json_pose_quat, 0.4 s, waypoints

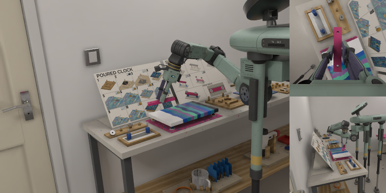R 482 345 150, 22 35 -91, 92 -39 7, 23. Base. Camera -660 1100 539, 83 -48 -26, -52 -85 -9
{"arm": {"position": [0.482, 0.345, 0.150], "rotation": [0.086, -0.812, -0.544, -0.194], "gripper": 0.023}, "base": [0.000, 0.000, 0.000]}

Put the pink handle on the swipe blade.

{"arm": {"position": [0.460, 0.473, 0.105], "rotation": [0.168, -0.705, -0.664, -0.183], "gripper": 0.014}}
